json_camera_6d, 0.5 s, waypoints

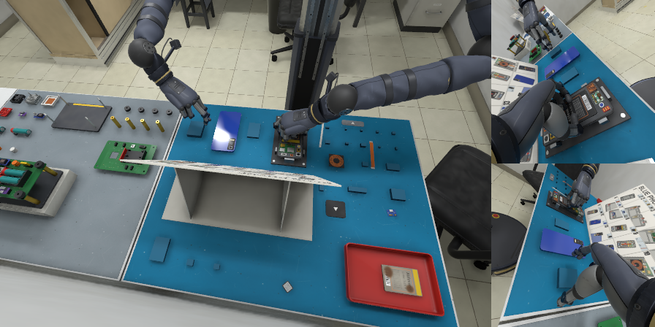R -171 -166 779, 6 49 87, 84 45 -31, 94, tips 15 -8 124, 24 101 126, 6 102 125, -10 40 66, -21 39 60. L 146 -96 767, 6 44 90, 99 11 -11, 14, tips 17 -26 104, 17 -68 106, 6 -44 74, -10 -40 66, -22 -39 60. Base. Camera 649, -5 -49 -87
{"right": {"position": [-0.171, -0.166, 0.779], "rotation": [0.545, -0.744, 0.387, 0.837, 0.449, -0.314], "gripper": 0.094, "thumb": [0.015, -0.008, 0.124], "index": [0.024, 0.101, 0.126], "middle": [0.006, 0.102, 0.125], "ring": [-0.010, 0.040, 0.066], "little": [-0.021, 0.039, 0.060]}, "left": {"position": [0.146, -0.096, 0.767], "rotation": [0.149, -0.894, 0.424, 0.987, 0.110, -0.114], "gripper": 0.014, "thumb": [0.017, -0.026, 0.104], "index": [0.017, -0.068, 0.106], "middle": [0.006, -0.044, 0.074], "ring": [-0.010, -0.040, 0.066], "little": [-0.022, -0.039, 0.060]}, "base": [0.000, 0.000, 0.000]}

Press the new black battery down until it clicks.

{"right": {"position": [-0.171, -0.164, 0.778], "rotation": [0.545, -0.745, 0.386, 0.837, 0.449, -0.314], "gripper": 0.094, "thumb": [0.015, -0.009, 0.124], "index": [0.024, 0.102, 0.125], "middle": [0.006, 0.101, 0.126], "ring": [-0.010, 0.041, 0.066], "little": [-0.021, 0.039, 0.060]}, "left": {"position": [0.149, -0.095, 0.768], "rotation": [0.152, -0.896, 0.417, 0.987, 0.112, -0.118], "gripper": 0.028, "thumb": [0.016, -0.017, 0.108], "index": [0.015, -0.077, 0.110], "middle": [0.006, -0.044, 0.075], "ring": [-0.010, -0.040, 0.066], "little": [-0.021, -0.039, 0.060]}, "base": [0.000, 0.000, -0.001]}
